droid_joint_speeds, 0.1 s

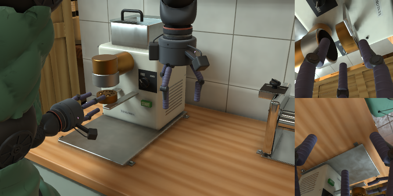R joints -1 9 15 107 -26 52 -72, 459 -219 261, 0 0 -100, -100 -1 0, 85. L joints -7 26 64 102 8 -102 73, 506 84 170, 100 1 -1, -1 -2 -100, 51. Torso joints 341. Camera -136 -524 538, 78 50 -38, 54 -84 -1

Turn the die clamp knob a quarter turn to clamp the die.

[0.00, 0.00, 0.00, 0.00, 0.00, 0.00, 0.00, 0.16, -1.08, -0.01, -0.14, -0.13, 1.33, 0.59, 0.67, 0.50, 0.000]
